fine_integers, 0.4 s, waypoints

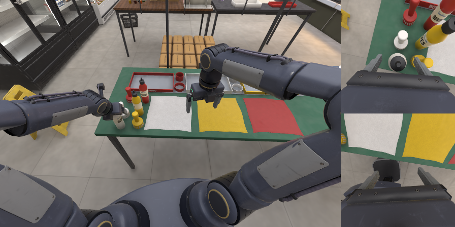R 383 -228 210, 0 0 -100, 0 -100 0, 110. L 515 158 112, 47 -5 -88, -12 -99 0, 90. Base. Head -13 52. Camera 46 -17 650, 60 -14 -79, -22 -98 0
38294,-22788,20988,-31411,-2,25,11000,51498,15816,11247,30163,-1768,7665,9000,0,0,0,-2220,9072

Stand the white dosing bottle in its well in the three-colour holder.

38285,-22786,20988,-31412,-7,9,11000,51590,15789,10980,30156,-1765,7691,5000,0,0,-1,-2220,9072
